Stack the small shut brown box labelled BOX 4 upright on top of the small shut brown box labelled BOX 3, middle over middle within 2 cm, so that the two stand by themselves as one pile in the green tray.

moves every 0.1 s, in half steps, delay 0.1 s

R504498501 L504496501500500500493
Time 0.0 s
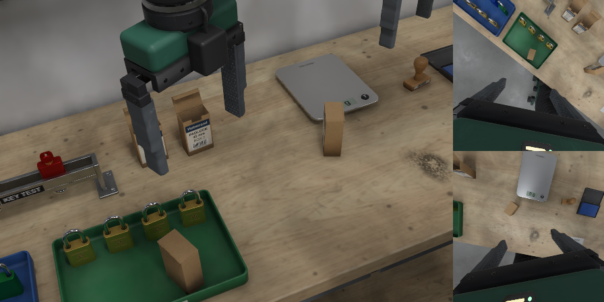C542 R569618455500600500568500574110e627510419 L487593365500600500568500574110e560509339

R506498502 L511498509500502500500
R511498505 L517502525502506501493
R519496510 L532508550503512502500
R529496514 L548516577503518502494
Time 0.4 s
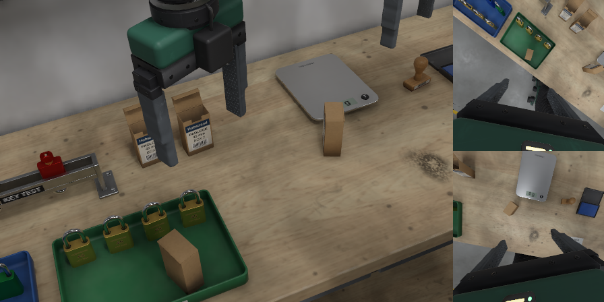C542 R570618455500600500568500574110e627510419 L489594368500600501570500572097e560508339

R534498518 L557520592503520502500
R535498520 L559524596505520503493
R533496519 L557526592506520502500
R534498518 L557530592506522502494
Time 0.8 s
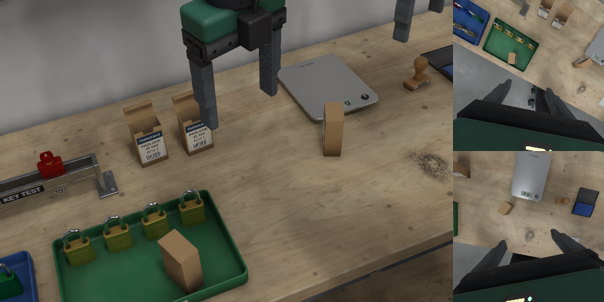C542 R576618459500600500568500574110e630509420 L500599387498600504580499561084e564507344

R532498516 L555534591506522502500
R532498516 L555536591506520502493
R532496516 L553536590506520502500
R534496518 L554538588506520502500
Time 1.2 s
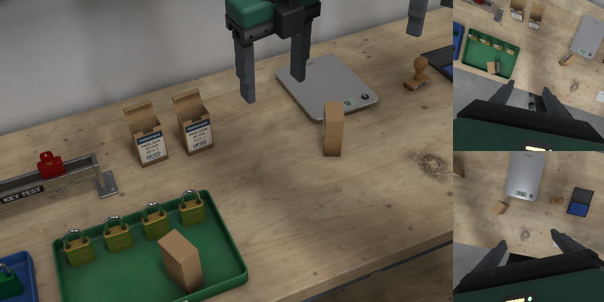C542 R582618463500600500568500574110e633507421 L511607407499600508588498547071e565509350

R531498518 L553542587505520503500
R532498516 L553544587505522503500
R532498516 L552548584506522502500
R532496516 L551552583506520502500
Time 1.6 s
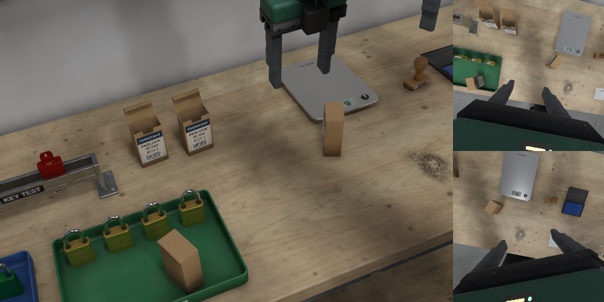C542 R589618467500600500568500574110e636506421 L522617426499599511594498533071e564514359

R531496515 L549554582506520502500
R527498513 L548558580506520502500
R521498509 L544564575508520503500
R513496506 L542568571507520504500
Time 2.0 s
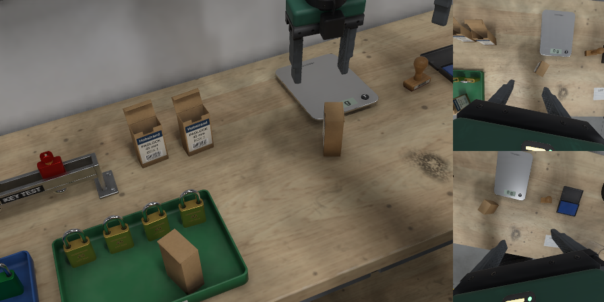C542 R595618470500600500568500573110e639505422 L532630443500599514598498519071e563523370

R508496503 L541574565505520503500
L536582557506522502500
L527582546508522503500
L515574529508520503500
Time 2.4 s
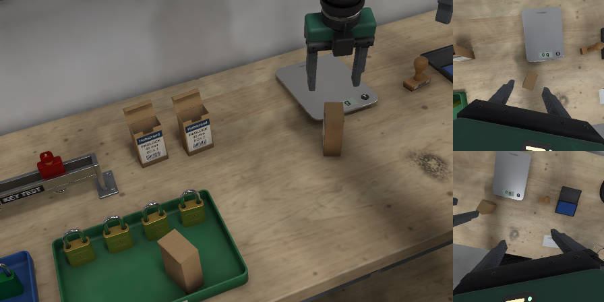C542 R596618471500600500568500574110e640505423 L541647457501598517600498503071e563536381

L508554513506516502500
L502534504504512501500
L501516498503506502500
hold
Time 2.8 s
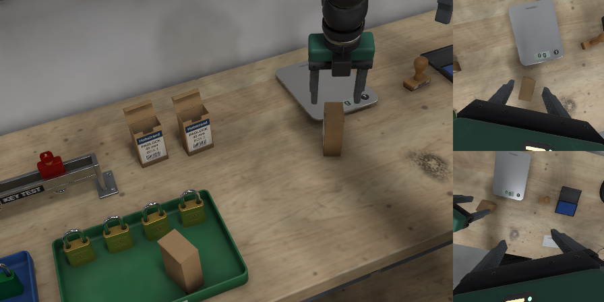C542 R596618471500600500568500574110e640505423 L542658461502598520600499492071e561545386

hold
L499496497
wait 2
R501496496
R502494494 L501494496
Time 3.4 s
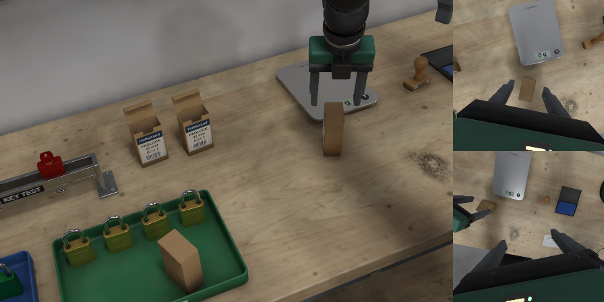C542 R596618471500600500568500574110e640505423 L542659460501598521600500492071e561546386

hold
R501496496
hold
hold
L498518496500502500500
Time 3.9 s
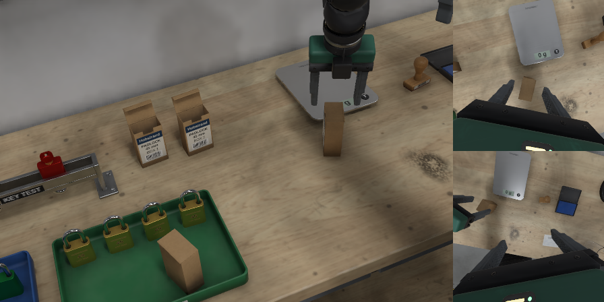C542 R596617471500600500568500573110e640505422 L542658460501598521600500492071e561545385

L497542493
L499562494
L501568496501500498486
L501554498
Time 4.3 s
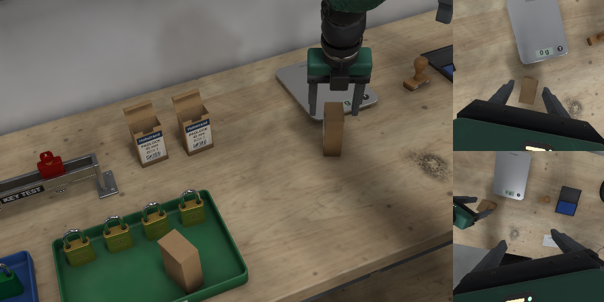C542 R596617471500600500568500574110e640505422 L542666460502598520600500491071e560551387

L499532497
L501512498
hold
L502496497
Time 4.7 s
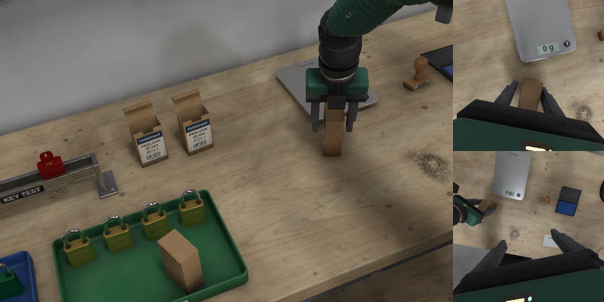C542 R596617471500600500568500574110e640505422 L542675460503598521600499491057e559558388

L501496496500500500472
hold
hold
hold
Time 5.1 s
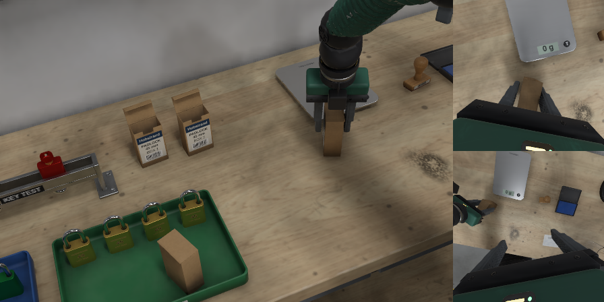C542 R596617471500600500568500574110e640505422 L542675460503598521600499491038e559558388

hold
hold
L501496498502500501492
hold
hold
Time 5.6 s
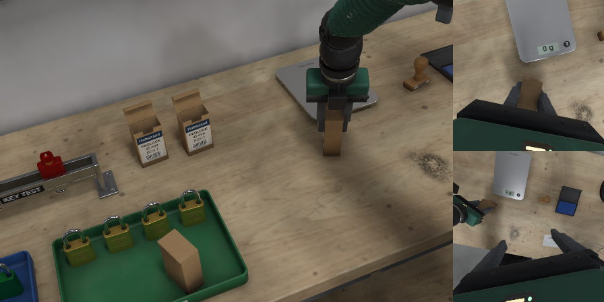C542 R596617471500600500568500574110e640505422 L542675460502598521600500491034e559557388

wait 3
L499482497
L499462497
L501428496500496500500
L497400491498492499500
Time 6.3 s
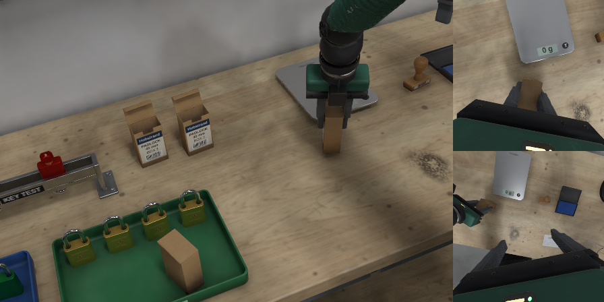C542 R596617471500600500568500574110e640505422 L541672460502598521600500491034e559555388

L486390481498486499500
L473396468498482499500
L456410450498478499500
L443426434498478499500
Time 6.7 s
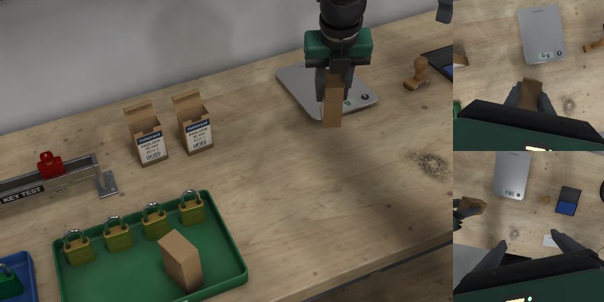C542 R596617471500600500568500574110e640505422 L539651457500598521600500500034e561539382

L431446423498480499500
L427462418500480500500
L425476415500478500500
L423486413498478499500
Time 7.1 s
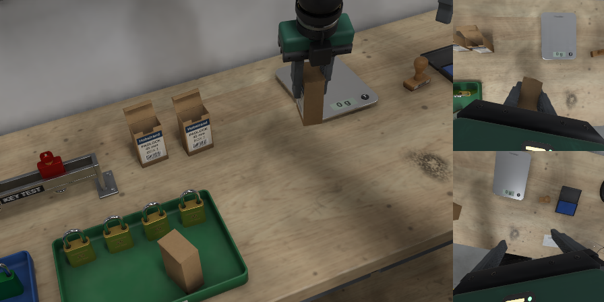C542 R596617471500600500568500574110e640505422 L525639442497598521599500516034e558527371

L425492415498480499500
L425496415500480500500
L425498415499478502500
L425498415499478502500
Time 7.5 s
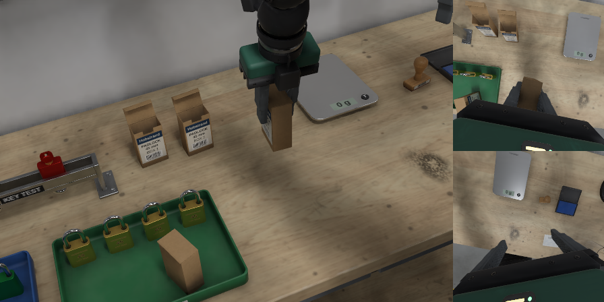C542 R596617471500600500568500574110e640505422 L509637424494598520595499531034e553524361

L425496415499480502500
L426496416500480500500
L426498416500480500500
L425498415500478500500
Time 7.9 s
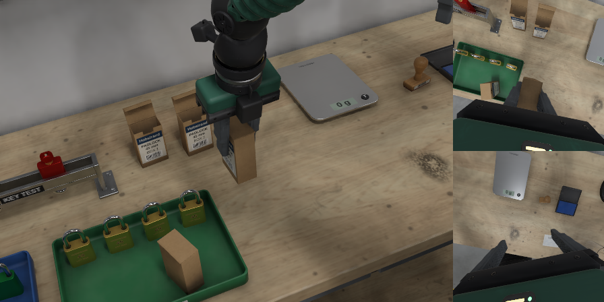C542 R596617471500600500568500574110e640505422 L492637407491598518589500545034e548524353

L425500415499478502500
L430504418499480502500
L439510429500480500500
L452514442500480500500
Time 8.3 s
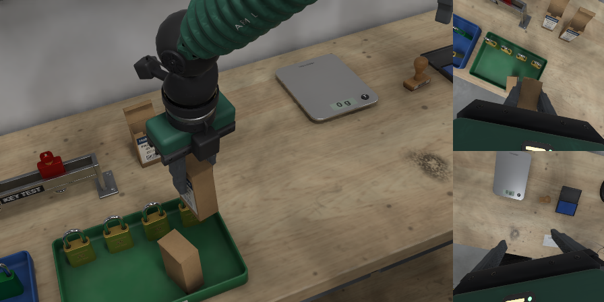C542 R596617471500600500568500574110e640505422 L476638389488598517581500558034e542528346

L469516463499484502500
L486514481499490502500
L498506496
hold
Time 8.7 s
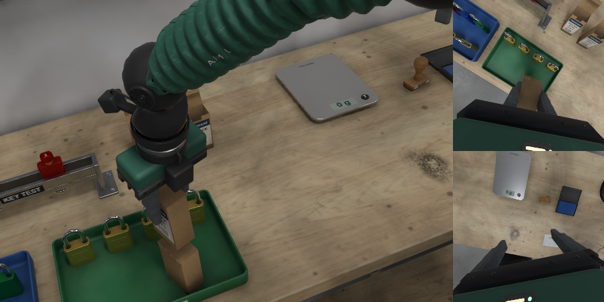C542 R596617470500600500568500573110e640505422 L468642380487598515574500567034e538532343

L504496501
hold
hold
hold
L504496501
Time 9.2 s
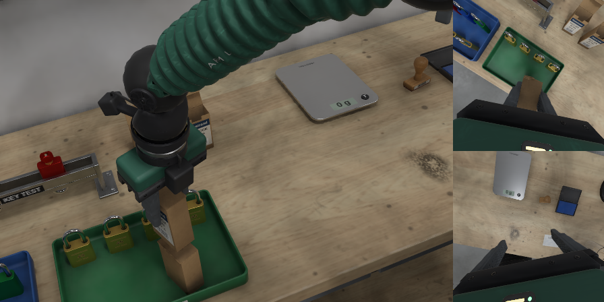C542 R596617471500600500568500574110e640505422 L468643380486598515574500567034e538532344

L508496503
hold
hold
hold
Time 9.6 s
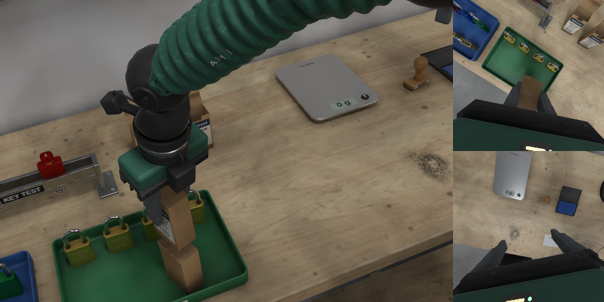C542 R596617471500600500568500574110e640505422 L469643381486598515574500567034e538532344

L501508498502498501500
L501522498
L501526498
L503522499
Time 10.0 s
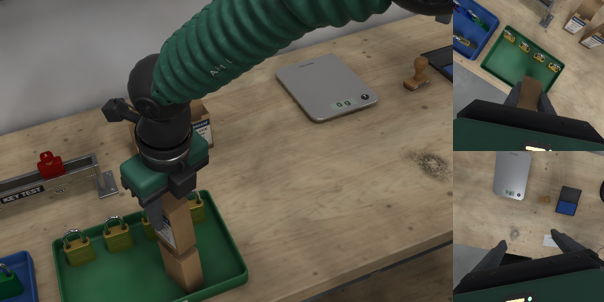C542 R596617471500600500568500574110e640505422 L469646380486598515573500568034e537533344

L503518499
L503510499
L503502499
hold
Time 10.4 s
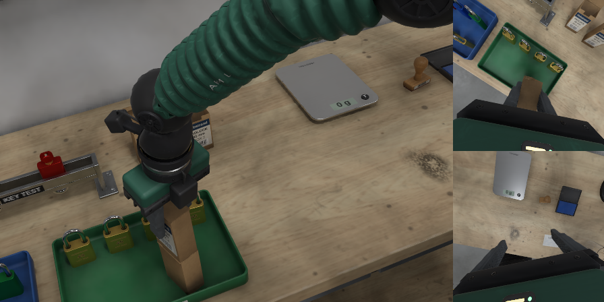C542 R596617471500600500568500574110e640505422 L468650380486598515573500568034e536536344

hold
L503498499500500500537
hold
hold
hold
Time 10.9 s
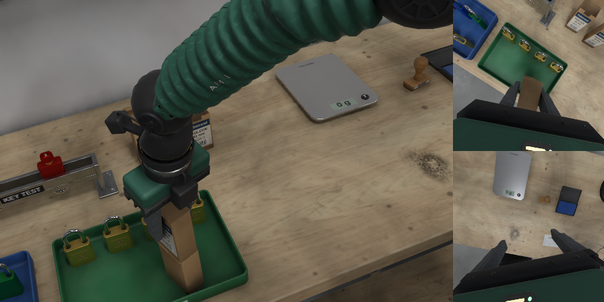C542 R596617471500600500568500574110e640505422 L468650380486598515573500568051e536536344

hold
hold
L506486499
L508466496
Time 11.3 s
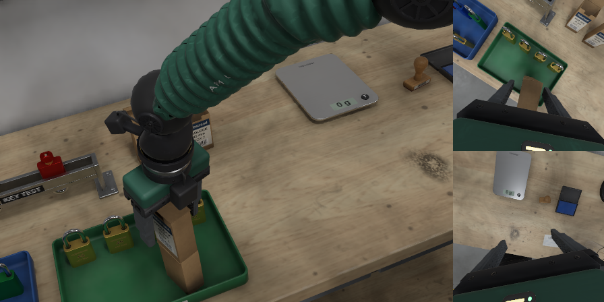C542 R596617471500600500568500574110e640505422 L468650380486598515573500568071e536536344

L513438492
L518408488
L522390485
L529386485
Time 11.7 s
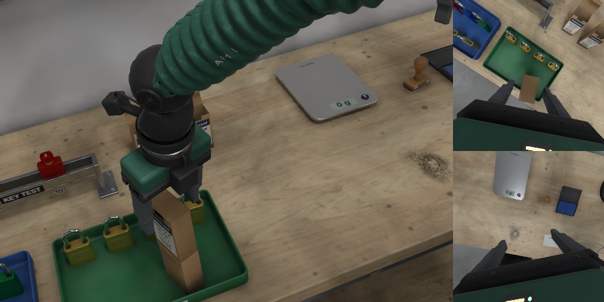C542 R596617471500600500568500574110e640505422 L470639379486598515573500568071e540528342

L535404487
L537434491
L529464495
hold
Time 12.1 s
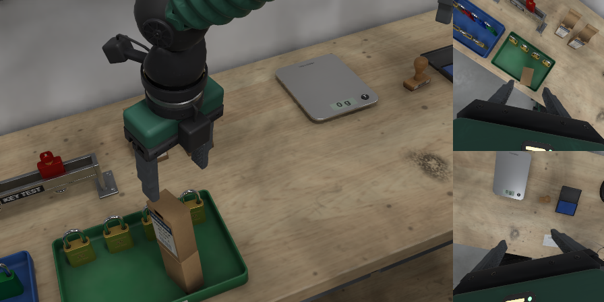C542 R596617470500600500568500573110e640505422 L476619376485598516573500568071e550516338

L504496501
hold
hold
hold
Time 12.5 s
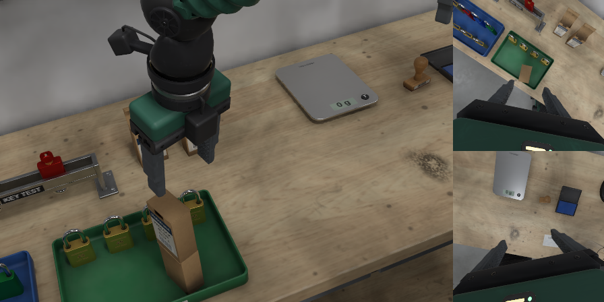C542 R596617471500600500568500574110e640505422 L478618376486598515573500568071e552514338

hold
hold
hold
hold
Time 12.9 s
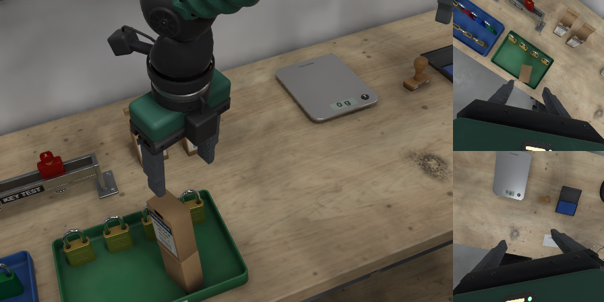C542 R596617471500600500568500574110e640505422 L478618376486598515573500568071e552514338

hold
hold
hold
hold
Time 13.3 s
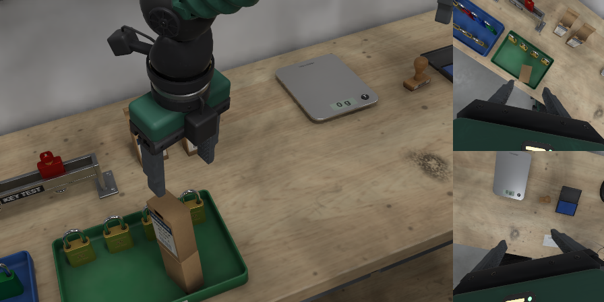C542 R596617471500600500568500574110e640505422 L478618376486598515573500568071e552515338

done
